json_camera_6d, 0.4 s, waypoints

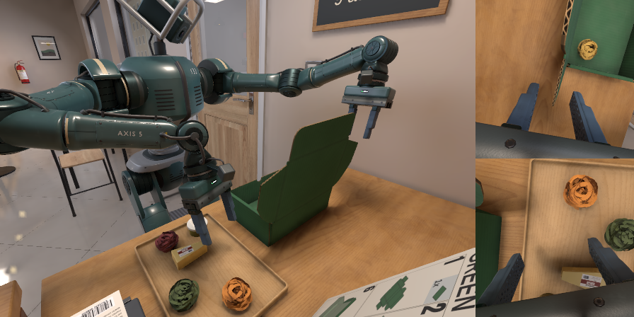R -41 151 493, 26 94 21, -54 32 -77, 82. L 331 -72 613, -14 96 24, -62 -28 73, 41. Base. Camera 1235, -2 -92 -40
{"right": {"position": [-0.041, 0.151, 0.493], "rotation": [0.798, -0.088, -0.597, -0.544, 0.323, -0.775], "gripper": 0.082}, "left": {"position": [0.331, -0.072, 0.613], "rotation": [-0.772, 0.042, -0.634, -0.619, -0.277, 0.735], "gripper": 0.041}, "base": [0.000, 0.000, 0.000]}

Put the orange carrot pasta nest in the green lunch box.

{"right": {"position": [-0.013, 0.206, 0.424], "rotation": [0.751, -0.043, -0.659, -0.610, 0.337, -0.717], "gripper": 0.082}, "left": {"position": [0.331, -0.072, 0.613], "rotation": [-0.772, 0.043, -0.634, -0.619, -0.277, 0.735], "gripper": 0.041}, "base": [0.000, 0.000, 0.000]}
